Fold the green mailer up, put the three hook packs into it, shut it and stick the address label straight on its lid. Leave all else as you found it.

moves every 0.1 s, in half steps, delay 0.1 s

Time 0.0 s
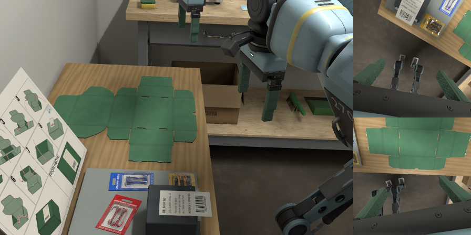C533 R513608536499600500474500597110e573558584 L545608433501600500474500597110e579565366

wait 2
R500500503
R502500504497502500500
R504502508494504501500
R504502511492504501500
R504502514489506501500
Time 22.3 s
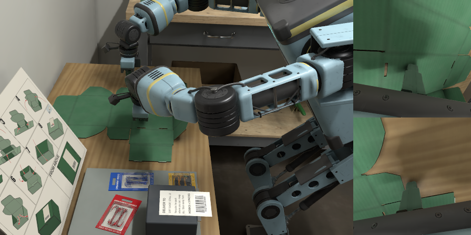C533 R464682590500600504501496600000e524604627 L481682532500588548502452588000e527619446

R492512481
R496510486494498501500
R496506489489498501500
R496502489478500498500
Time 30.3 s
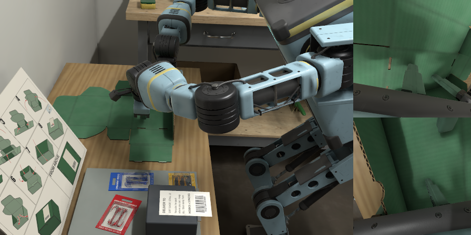C533 R498681551499599486400499500055e524605628 L484674527499591542501458591000e528613441

L551444438487500503500e528450440
L561454438487500503500e535452438
R500524500 L575468450487498503500
L585478459487498500500
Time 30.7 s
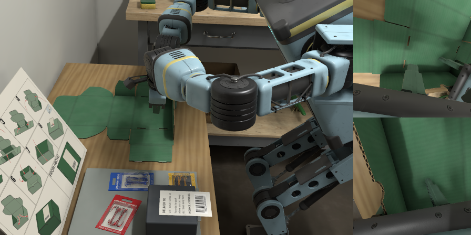C533 R498681551499599486400499500055e524604628 L497664514496594534502466594000e535604428

L590482462487500500500
L582480466489500501500
L552488478
hold
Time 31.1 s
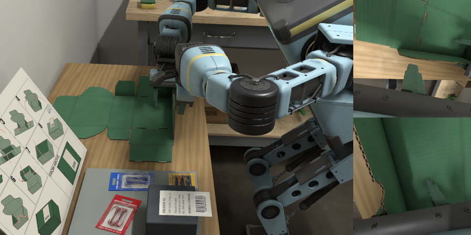C533 R498681551498599486400498500055e524604628 L514660507494596527502473596000e541601420

L498502499498500499500
hold
hold
L497502500
hold
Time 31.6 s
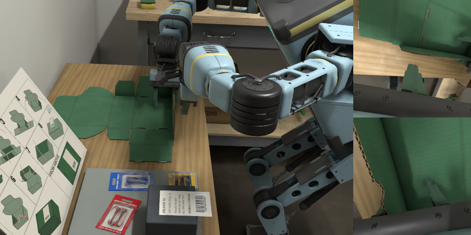C533 R498681551498599486400498500055e524604628 L514660507495596526502474597000e541600420

L494504501
hold
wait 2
L494540501e495508506
L493578502e492530509
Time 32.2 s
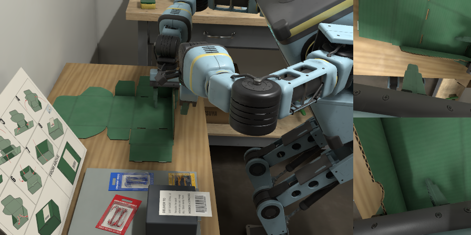C533 R498681551498599486400498500055e524604628 L514660508494596526502474597000e541601421

L492594501e492542509
L488584498
L480554496
L470518499500500497500
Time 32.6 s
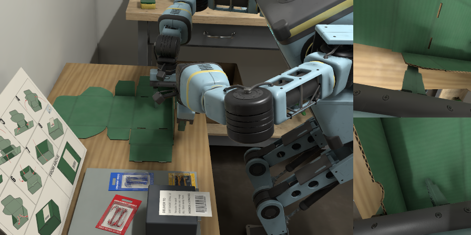C533 R498681551498599486400498500055e524604628 L512679508495596526501474597000e539609423

L463502498
L460502498500500497500
L457502506
L456502516500500497500
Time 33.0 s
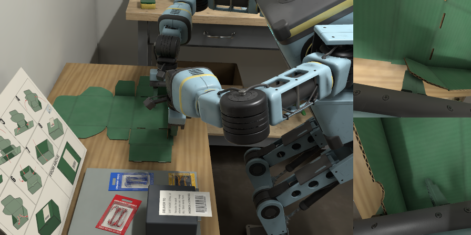C533 R498681551498599486400498500055e524604627 L505679508497597526501474597000e537609426

L460502530
L467502537
L476504539501500498500
L484504539
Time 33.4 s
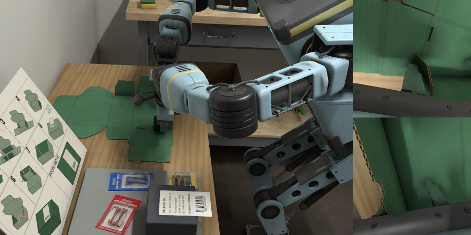C533 R498681551498599486400498500055e524604627 L498679514498597526501474597000e531610434

L496504540500500497500e481498533
L504506542e482496532
L514506540
L522506536
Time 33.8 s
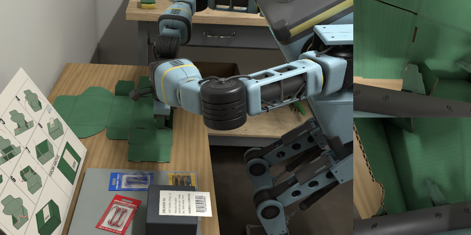C533 R498681551498599486400498500055e524604627 L498680522500597526501474597000e528610440

L528506528
L527506517
L518504507
L510500503
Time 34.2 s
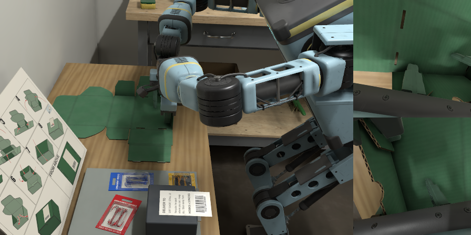C533 R498681551498599486400498500056e524604628 L502680527499597526500474597000e527610442

L489480491
L471456479
L466442462501500498500
L476444450
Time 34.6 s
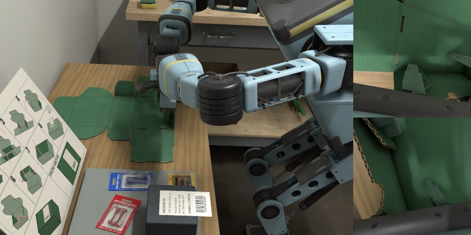C533 R498681551498599486400498500056e524604628 L499674524500597526501474597000e528607439

L493446445
L500446446497500500500
L486454447487500500500e512460482
L465464448478500498500
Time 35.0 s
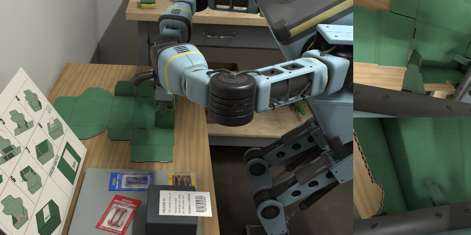C533 R498681551498599486400498500056e524604628 L498662513500597525500475597000e533600431

R502524501499500494500 L440490453476500498500
L423516455474500500500
L416530460476500498500
L415534464479500501500
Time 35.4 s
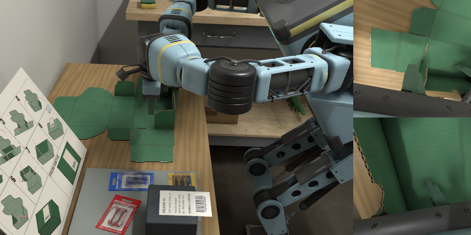C533 R498681551498599486400498500056e524604628 L485661503500600507500493600000e529598438

L419544473484500500500
L424554482489500501500
L437568492
L453576498
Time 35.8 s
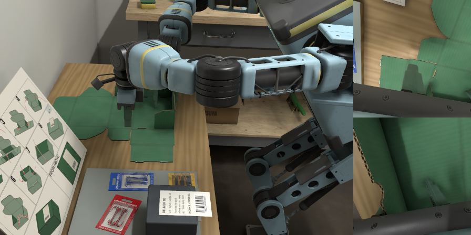C533 R498681551498599486400498500056e524604628 L469670498501600497500503600000e524604449

L474564500
L490546500
L497532500
L497526500
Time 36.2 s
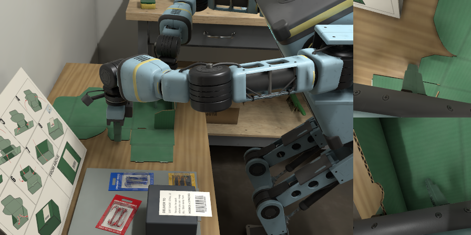C533 R498681551498599486400498500056e524604628 L465682497500600497501503600000e523609453

L496516502
hold
L497510500
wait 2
L498510509500498500500
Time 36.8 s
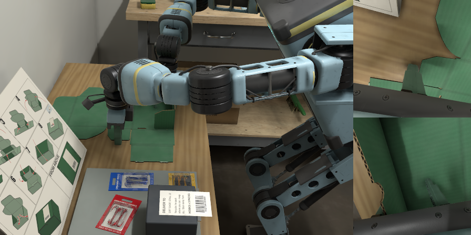C533 R498681551498599486400498500056e524604628 L465684498500600497501503600000e523610453

L499510514
L499512520500498500500
L501512521
L499510520506500499500
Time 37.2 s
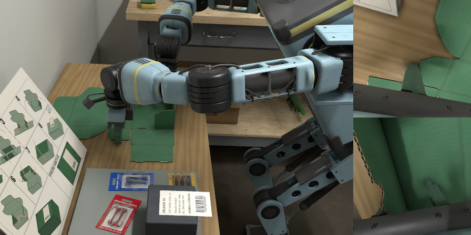C533 R498681551498599486400498500056e524604628 L465684499500600495499505600000e522610454

L500506516511500499500
L500502513523500501500e510502472
L500494516531502500500
L500486516536502501500
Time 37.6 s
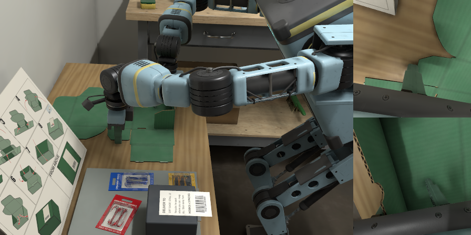C533 R498681551498599486400498500056e524604628 L465683499500600508499492600000e524611450

L500478518534502499500
L501472524526502500500
L502468530514502499500
L501468537
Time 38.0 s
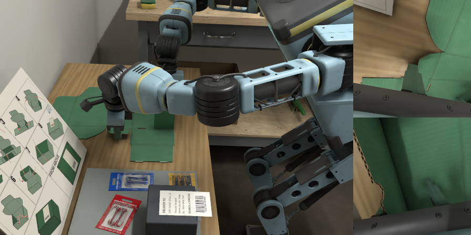C533 R498681551498599487400498500056e524604628 L464677501499597524499476597000e526611444

L501474542504500498500
L501484550
L501496552503502500510
L500502554501502498508
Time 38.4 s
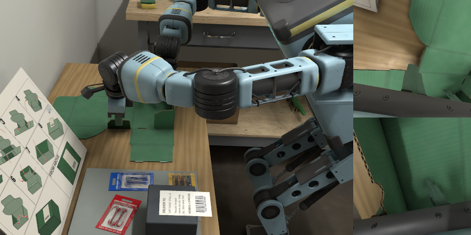C533 R498681551498599486400498500056e524604628 L465672510500597525499475597004e524609448

L497500554501500498517
L497506557
L497508557500500500522
L498512553
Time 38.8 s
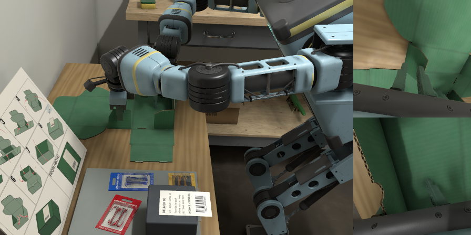C533 R498681551498599486400498500056e524604628 L465672522500597526499474597030e522610457

L498520547
L496528540
L496530533
L496532520
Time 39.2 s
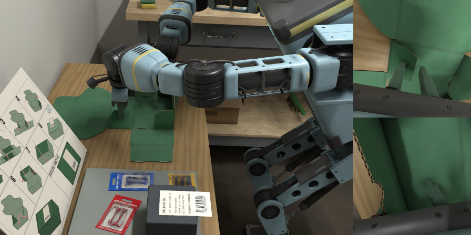C533 R498681551498599486400498500056e524604628 L465677531500597525499475597030e520612465

L498530512
L496522505
L496514502
hold
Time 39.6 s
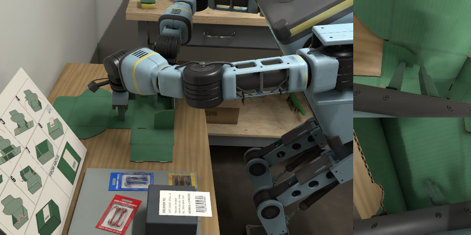C533 R498681551497599486400498500056e524604628 L465680532500597525499475597030e520614467

L497510500
L498492496500500500500
L497472487497500500500
L497456475489500501500e496460489
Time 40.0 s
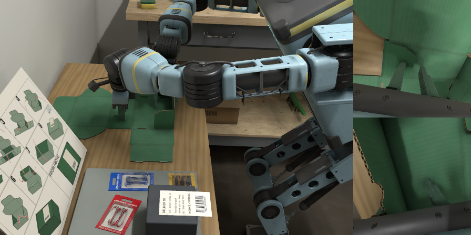C533 R498681551498599486400498500056e524604628 L465677531500597524499476597030e520612466

L498458462482500500500
L499468448476500498500
L495482439474500497488
L481508454478500492500
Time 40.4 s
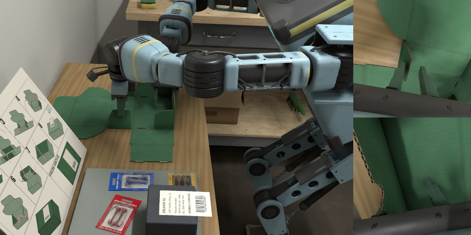C533 R498681551497599486400498500056e524604628 L465670521500600508499492600029e520605464

L470532470483500489483
L478540489490500487500
L491534495496500489500
L498518499
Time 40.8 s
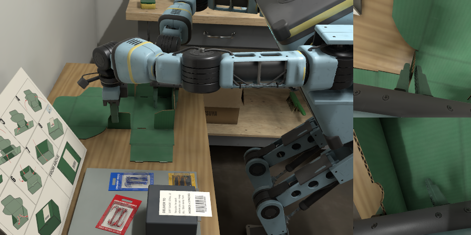C533 R498681551497599486400498500056e524604628 L461677517508600500499500600012e519609474

hold
hold
hold
L497504500500500500496
hold
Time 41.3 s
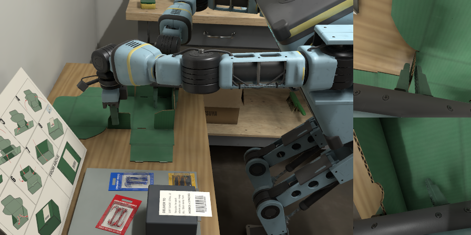C533 R498681551498599486400498500056e524604628 L461677517509600500499500600012e519609474

L497504500500500500497
hold
hold
L498498499
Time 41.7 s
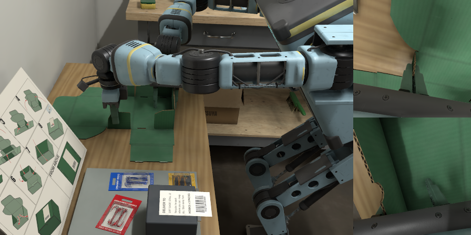C533 R498681551497599486400498500056e524604628 L461677517508600500499500600003e519609474

L498494499500500500497
L508486499
L517478498
L526476500500502497504
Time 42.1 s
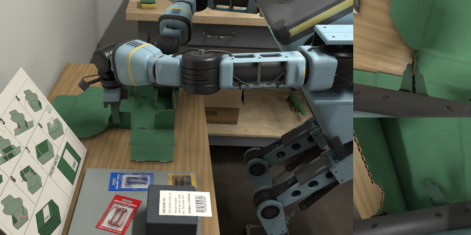C533 R498681551498599486400498500056e524604628 L462676517506600500498500600003e519607470

L532476503
L533480504
L535484505
L537488505501502496504
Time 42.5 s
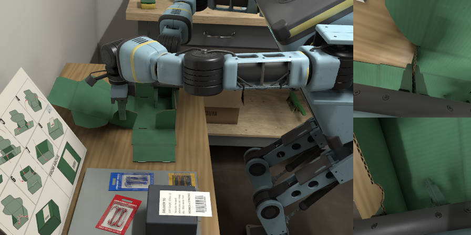C533 R498681551498599486400498499056e524604628 L468672516506600500498500600003e520605464

L536492506500502500500
L536498506501504506500
L533504507498504512500
L530508504499504520500
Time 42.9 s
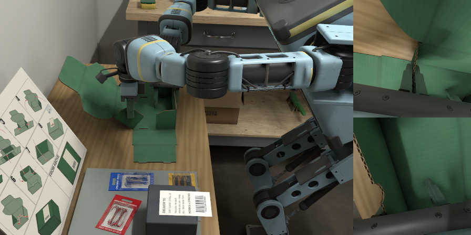C533 R498681551498599486400498499056e524604628 L474671516499600500498500600003e521602457

L527512504500504528500e512482460
L523516503499504533500
L519518505497502532500
L515518504499502533500
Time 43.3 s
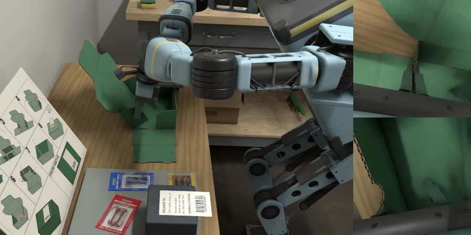C533 R498681551498599486400498499056e524605628 L479671516474596499498500600003e524599449

L512518504499504530500
L507516504500504518500
hold
hold
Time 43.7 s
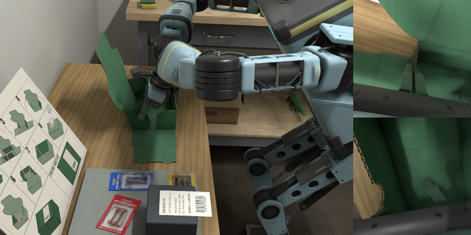C533 R498681551498599486400498499056e524605628 L480672516458591500498500600003e525599447

hold
R500500503501498493500
R505474504501494493500e502482507
R514444501e504464511
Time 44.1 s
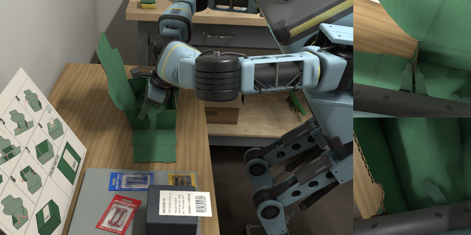C533 R499679551500599487400500497056e524603628 L480672517459591500499500600003e525599447

R526424500498498499540e507454516
R528422500500500500540e509456518
R517428504501500498540e509460515 L500514503
R491436511504500498536e504464501
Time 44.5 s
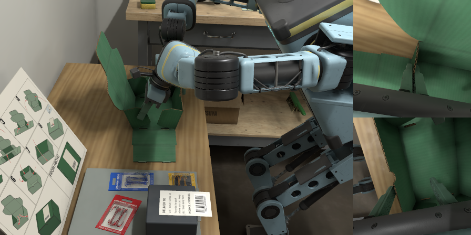C533 R504663551500599486400500497088e525594631 L480672517459591500499500600003e525598447

R465448521510498498500
R444464527514498499500
R435476532516500500500
R437484542513500500500
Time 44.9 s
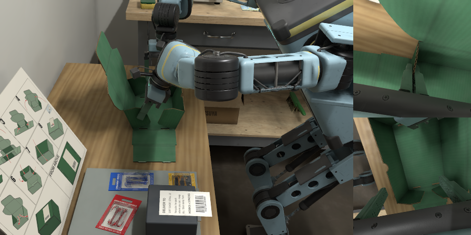C533 R494654557501600495400501496110e525589629 L480672517459591500499500600003e525599447

R447494552510500500500
R468512559506500502500e506500521
R487526554e510504532
R498522534
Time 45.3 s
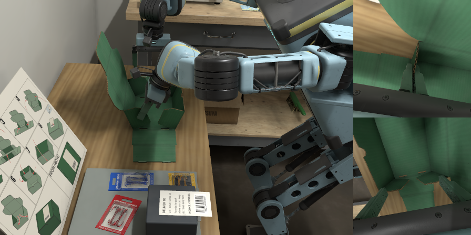C533 R487656568500600500400500496110e527589633 L480672517459591500499500600003e525598447

hold
hold
hold
hold
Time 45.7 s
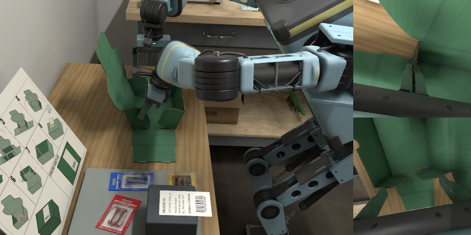C533 R487657570500600500400500496110e527590634 L480672517459591500499500600003e525599447

hold
R499500502
R500498500
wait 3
L503516503499502507500
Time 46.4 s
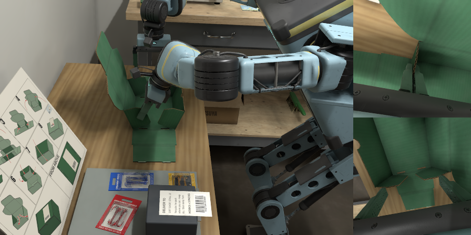C533 R487656570500600500400500496110e527590634 L480672517459591500499500600003e525599447

L506518502499502514500
L509518502498502519500
L507518501499502517500
L504516501500502510500
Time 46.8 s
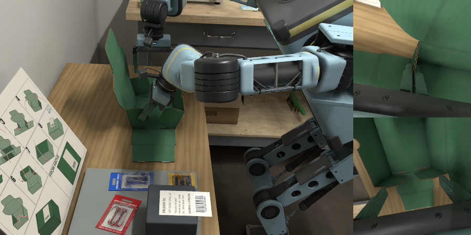C533 R487656570500600500400500496110e527590634 L481673517446584500499500600003e525600446

hold
hold
R507514504501502498500 L502514501500500497490
R517526504501504498500
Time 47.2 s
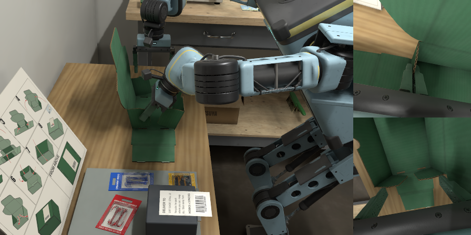C533 R488657570500600500400500496110e527590634 L482673517444583500499500600002e525600446

R513532503
R503530500500502500490 L500514500498502496500
R496522499500500500500
R493518499
